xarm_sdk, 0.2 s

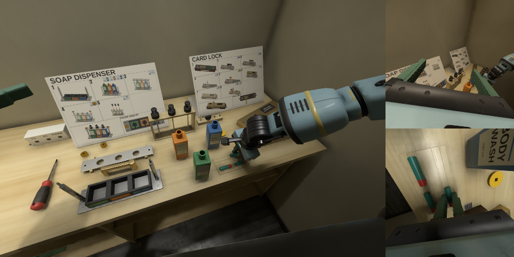R 507 -243 20, 26 4 -97, 95 16 26, 13. L 474 284 421, 76 -65 -7, -65 -75 -14, 110. Base. Head -8 47. Camera 184 -12 552, 68 -10 -73, -14 -99 0
right.set_servo_cartesian([507.0, -243.0, 20.3, 165.0, 0.3, 99.4])
right.set_gripper_position(103)
left.set_servo_cartesian([474.3, 283.5, 420.9, -116.6, -81.1, -104.1])
left.set_gripper_position(850)
base.move(0.0, 0.0, 0.0)
head.move(-8.3, 47.0)

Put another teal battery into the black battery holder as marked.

right.set_servo_cartesian([507.5, -243.5, 28.9, 165.0, 0.3, 99.1])
right.set_gripper_position(84)
left.set_servo_cartesian([474.3, 283.5, 421.1, -116.6, -81.2, -104.1])
